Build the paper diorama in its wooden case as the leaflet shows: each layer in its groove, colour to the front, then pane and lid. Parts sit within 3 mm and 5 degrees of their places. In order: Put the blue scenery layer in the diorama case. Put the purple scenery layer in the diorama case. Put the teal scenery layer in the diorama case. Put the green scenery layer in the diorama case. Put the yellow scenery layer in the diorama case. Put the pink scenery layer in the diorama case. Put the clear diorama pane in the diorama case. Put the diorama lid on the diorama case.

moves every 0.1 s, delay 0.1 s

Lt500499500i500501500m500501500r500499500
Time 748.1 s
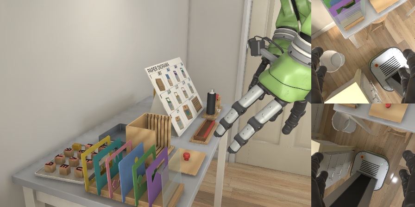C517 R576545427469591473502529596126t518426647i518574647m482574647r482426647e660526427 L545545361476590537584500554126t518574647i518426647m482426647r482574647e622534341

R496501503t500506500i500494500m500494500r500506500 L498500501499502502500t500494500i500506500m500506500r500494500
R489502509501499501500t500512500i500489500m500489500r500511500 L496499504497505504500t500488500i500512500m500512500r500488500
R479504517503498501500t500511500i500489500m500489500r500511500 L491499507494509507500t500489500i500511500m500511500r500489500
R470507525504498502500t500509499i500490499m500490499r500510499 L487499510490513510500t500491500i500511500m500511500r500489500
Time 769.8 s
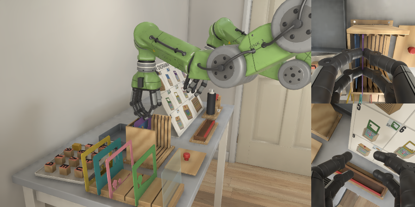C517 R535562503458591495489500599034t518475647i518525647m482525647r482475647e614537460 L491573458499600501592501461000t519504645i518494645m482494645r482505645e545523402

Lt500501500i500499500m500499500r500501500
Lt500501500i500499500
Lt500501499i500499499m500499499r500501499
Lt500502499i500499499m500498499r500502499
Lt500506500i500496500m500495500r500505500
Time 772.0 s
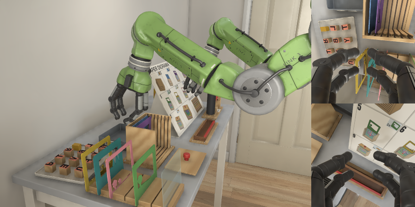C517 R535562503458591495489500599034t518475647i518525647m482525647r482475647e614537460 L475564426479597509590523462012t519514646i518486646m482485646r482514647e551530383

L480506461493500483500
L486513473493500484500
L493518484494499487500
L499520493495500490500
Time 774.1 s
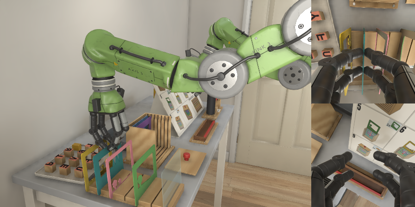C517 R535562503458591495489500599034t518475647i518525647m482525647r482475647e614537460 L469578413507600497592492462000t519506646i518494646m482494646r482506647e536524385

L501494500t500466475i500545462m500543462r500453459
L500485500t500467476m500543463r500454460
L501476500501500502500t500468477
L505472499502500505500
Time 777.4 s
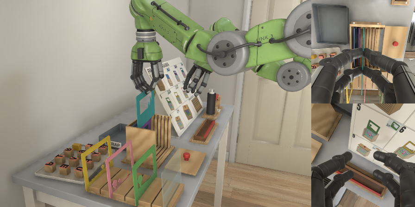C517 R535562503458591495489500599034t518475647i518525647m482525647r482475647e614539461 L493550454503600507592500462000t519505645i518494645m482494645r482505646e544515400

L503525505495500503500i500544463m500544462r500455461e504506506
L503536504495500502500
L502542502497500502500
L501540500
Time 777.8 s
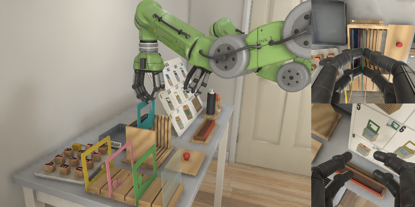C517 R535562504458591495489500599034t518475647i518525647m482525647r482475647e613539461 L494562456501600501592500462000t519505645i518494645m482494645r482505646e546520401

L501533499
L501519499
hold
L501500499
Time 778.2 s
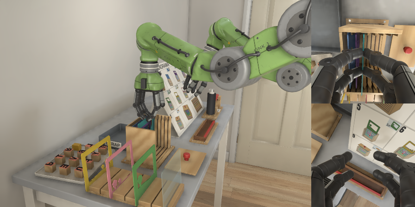C517 R535562503458591495489500599034t518475647i518525647m482525647r482475647e614539461 L494574456500600500592500462000t519505645i518494645m482494645r482505646e547524401

hold
Lt500475484i500536474m500536473r500463473
Lt500491495i500514493m500514493r500486493
Lt500501500i500500501m500500501r500500501
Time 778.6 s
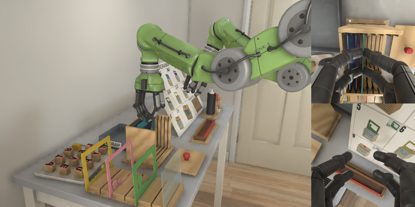C517 R535562503458591495489500599034t518475647i518525647m482525647r482475647e613539461 L494574456499600501592501462000t519506645i518494646m482494646r482505646e547524400

Lt500501500i500499500m500499500r500501500
Lt500501499i500499499m500499499r500501499
Lt500501499i500498499m500499499r500501499
Lt500504500i500495500m500496500r500506500
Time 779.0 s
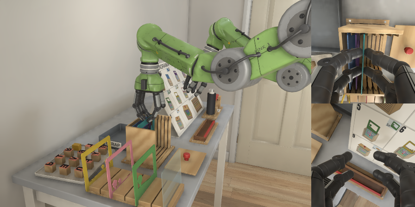C517 R535562503458591495489500599034t518475647i518525647m482525647r482475647e613539461 L494574456499600501592501462001t519509645i518492646m482491646r482508647e547524400

Lt500506501i500494501m500494501r500507500
Lt500504501m500496501
Lr500502500
Lm500499500
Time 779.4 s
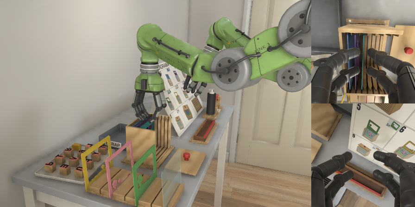C517 R535562503458591495489500599034t518475647i518525647m482525647r482475647e613539461 L494574456499600501592501462011t519514646i518486646m482486647r482514647e547524400

L501498499t500501500
hold
L501493499501500503500
L501487498502500506500
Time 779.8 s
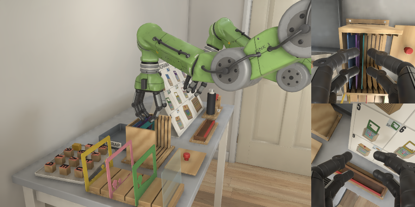C517 R535562503458591495489500599034t518475647i518525647m482525647r482475647e613539461 L494573456498600501592502462012t519514646i518486646m482486647r482514647e547524400

L501481492504500511500
L502478483506500514500
L502482467507500516500
L502489453506500515500
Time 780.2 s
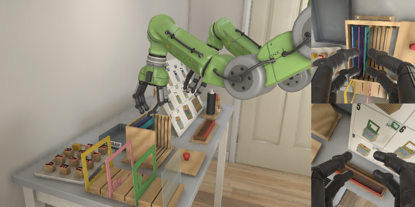C517 R535562504458591495489500599034t518475647i518525647m482525647r482475647e613539461 L494565450480597509590522463012t519514646i518486646m482486647r482514647e556529391

L502495445504500513500
L501498443503500508500
L499501443499500498500
L498502444494500489500
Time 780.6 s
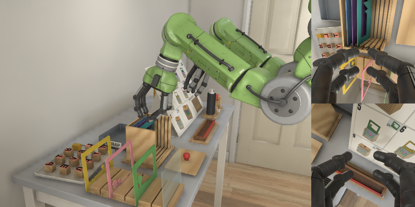C517 R535562503458591495489500599034t518475647i518525647m482525647r482475647e613539461 L494564427470594514587533464012t519515646i518486646m482486647r482514647e568535375

L498503444492500484500
L498505447492500483500
L499510458492500483500
L500516472492500484500
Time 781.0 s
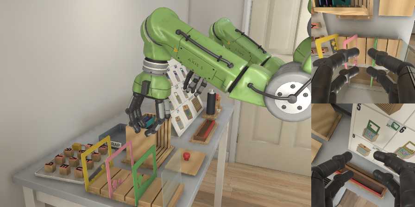C517 R535562503458591495489500599034t518475647i518525647m482525647r482475647e613539461 L493566406492600504592509461012t519515646i518486647m482486647r482514647e564530374

L501520485494499487500
L501521494495499490500
L502521499
L502517500
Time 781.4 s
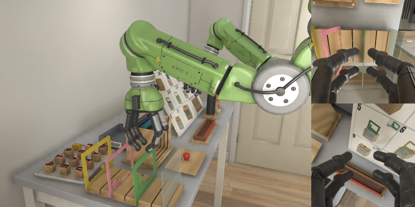C517 R535562503458591495489500599034t518475647i518525647m482525647r482475647e613539461 L494575402507600497592492462012t519515646i518486647m482486647r482514647e559529375

L502510499
hold
hold
hold
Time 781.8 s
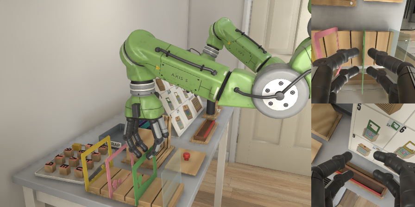C517 R535562503458591495489500599034t518475647i518525647m482525647r482475647e613539461 L494577402507600497592493462012t519515646i518486647m482486647r482514647e560530375

Lt500498500i500503500m500503500r500497500
Lt500496500i500505500m500505500r500495500
Li500505500m500505500r500495500
Lt500496500i500505500m500505500r500495500
Lt500496500i500505500m500505500r500495500
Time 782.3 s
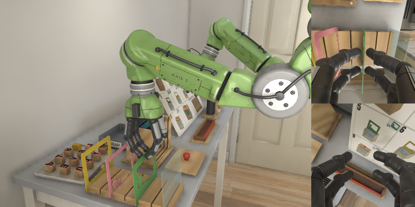C517 R535562503458591495489500599034t518475647i518525647m482525647r482475647e613539461 L494577402507600497592493462004t519511646i518490647m482490647r482509647e560530375

Lt500496500i500505500m500505500r500495500
L501498500t500496501i500501500m500501500r500499500
L500491500t500494497i500511494m500511494r500488494
L500482500t500481488i500530480m500530480r500469480
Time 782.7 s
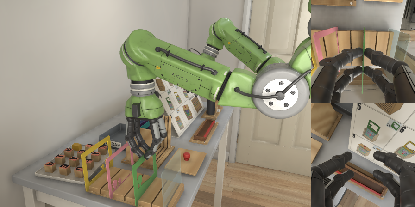C517 R535562503458591495489500599034t518475647i518525647m482525647r482475647e613539461 L494577402507600497592493462000t519508647i518492648m482492648r482508648e560530375

L500474500502500503500t500470478i500544464m500544464r500456464
L503470501503500507500t500468476i500545461m500545461r500454460e510491496
Re501498499 L505464503505500512500t500469477i500544462r500455461e519492493
L507458504506500516500
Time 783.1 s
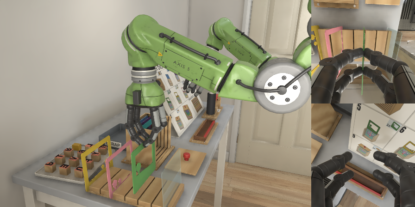C517 R535562503458591495489500599034t518475647i518525647m482525647r482475647e614538461 L494566403500600500592500462000t519505645i518495645m482494646r482505646e564526374

L508457505507500517500t500470478
L508458507507500517500
L509466516506501515500
L510475526505500512500
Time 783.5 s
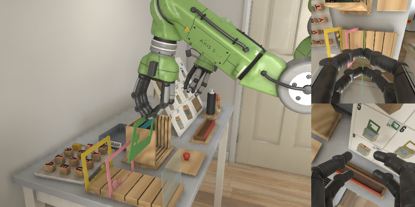C517 R535562503458591495489500599034t518475647i518525647m482525647r482475647e614539461 L496550405478597509590524463000t519505645i518495645m482494646r482505646e571527371

L511487539504500509500
L511495548503500505500
L507499551500501497500
L501498549498501489500
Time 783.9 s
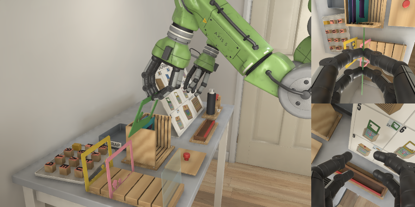C517 R535562503458591495489500599034t518475647i518525647m482525647r482475647e614539461 L500544420465593514585538464000t519505645i518495645m482494646r482505646e572529372

L495496550498501484500
L492495551498501482500
L491495546497501482500
L492496537497501484500
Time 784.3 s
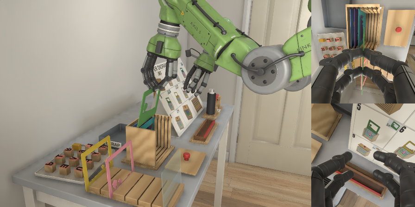C517 R535562503458591495489500599034t518475647i518525647m482525647r482475647e614539461 L499543444487599510591516462000t519505645i518495645m482494646r482505646e553516392

L494500524499501488500
L495504512501500492500
L497504503
hold
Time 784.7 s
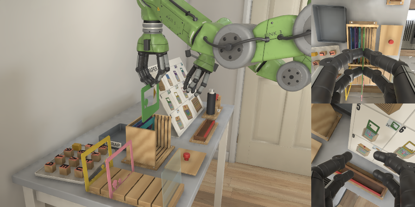C517 R535562504458591495489500599034t518475647i518525647m482525647r482475647e614539461 L497544454503600507592500462000t519505645i518495645m482494646r482505646e546511399

hold
hold
hold
hold
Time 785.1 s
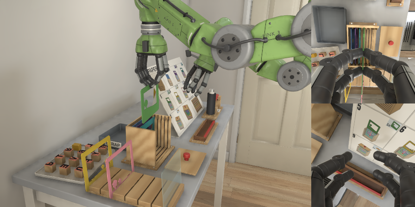C517 R535562503458591495489500599034t518475647i518525647m482525647r482475647e614539461 L496544453503600508592501462000t519505645i518495645m482494646r482505646e546512399

L501504499
L501509498501500501500
L500511497
L499510496
L500509498499500500500
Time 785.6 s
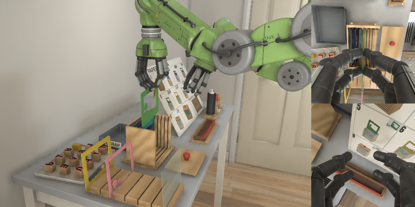C517 R535562503458591495489500599034t518475647i518525647m482525647r482475647e614539461 L496548453502600508592502462000t519505645i518495645m482494646r482505646e546516398

L502510500498500501500
L503516504496500502500
L504525505495500502500
L503535504495500502500e504512503
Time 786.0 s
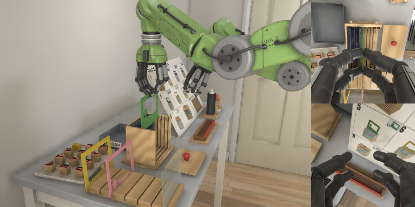C517 R535562503458591495489500599034t518475647i518525647m482525647r482475647e614539461 L496552453501600505592501462000t519505645i518495645m482494646r482505646e547518399

L502542503497500502500
L501541501
L501534499
L501520498
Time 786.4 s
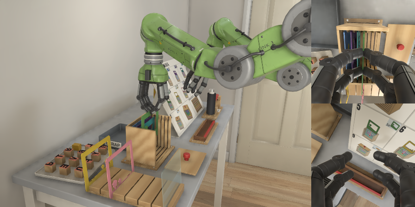C517 R535562503458591495489500599034t518475647i518525647m482525647r482475647e614539461 L497568455499600500592501462000t519505645i518495645m482494646r482505646e549524400

hold
hold
hold
hold
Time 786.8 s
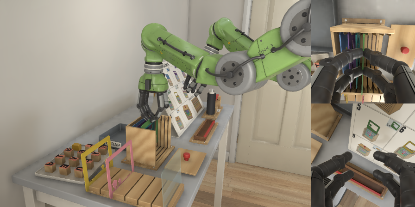C517 R535562503458591495489500599034t518475647i518525647m482525647r482475647e614539461 L497574455498600500592502462000t519505645i518495645m482494646r482505646e549526399

Lt500476485i500536475m500537474r500464474
Lt500491495i500514493m500514493r500486493
Lt500501500i500500501m500500501r500500501
Lt500501500i500499500m500499500r500501500
Lt500501499i500499499m500499499r500501499
Lt500501499i500498499m500499499r500501499
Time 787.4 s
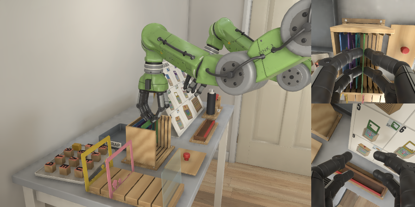C517 R535562503458591495489500599034t518475647i518525647m482525647r482475647e614539461 L497574455498600500592502462000t519508645i518492646m482492646r482508647e549526399

Lt500504500i500495500m500495500r500505500
Lt500506501i500494500m500494500r500507500
Lt500504501r500505500
Li500497501
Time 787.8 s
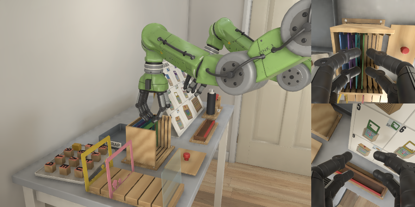C517 R535562503458591495489500599034t518475647i518525647m482525647r482475647e614539461 L497574455498600500592502462010t519514646i518487646m482487646r482514646e549526399

Lt500500501i500499501
Lt500500501
L501498499
L501493499501500503500
L500487499503500506500
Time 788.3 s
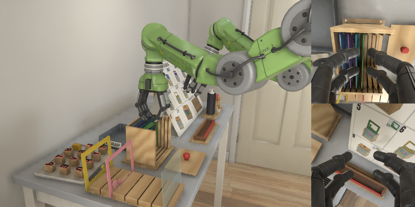C517 R535562503458591495489500599034t518475647i518525647m482525647r482475647e614539461 L497573455497600501592503462012t519514647i518486647m482486646r482514646e550526398

L496481494505500511500
L491477487506500514500
L481482475506501515500
L471490465506500515500
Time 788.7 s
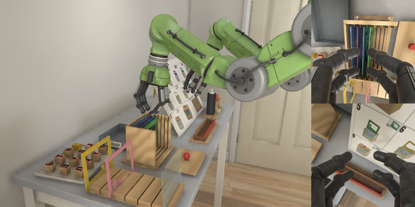C517 R535562503458591495489500599034t518475647i518525647m482525647r482475647e614539461 L492565450479597509590523462012t519514647i518486647m482486646r482514646e555529392

L465496459505500512500
L463498458503500508500
L462500459498500498500
L462501460494500489500
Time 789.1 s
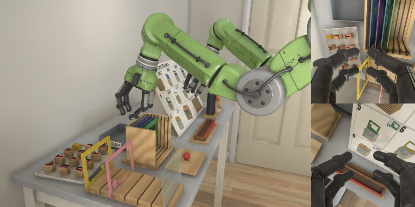C517 R535562503458591495489500599034t518475647i518525647m482525647r482475647e614539461 L477564434471595513587532463012t519514647i518486647m482486646r482514646e554532384

L461501461493500484500
L463503462493499484500
L472509470493499484500
L483515480493500485500
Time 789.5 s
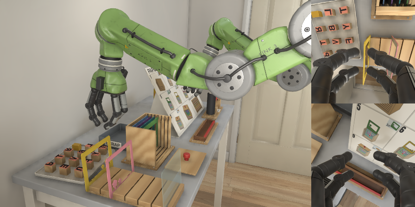C517 R535562503458591495489500599034t518475647i518525647m482525647r482475647e614539461 L463566420490599505592511462012t519514647i518486647m482486646r482514646e540525386

L494519490494500488500
L500520496496500492500
L503520500498500496500
L502517500
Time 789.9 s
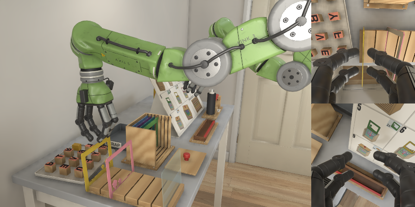C517 R535562503458591495489500599034t518475647i518525647m482525647r482475647e614539461 L461574416507600497592493461012t519514647i518486647m482486646r482514646e528518388

L502510500
hold
hold
hold
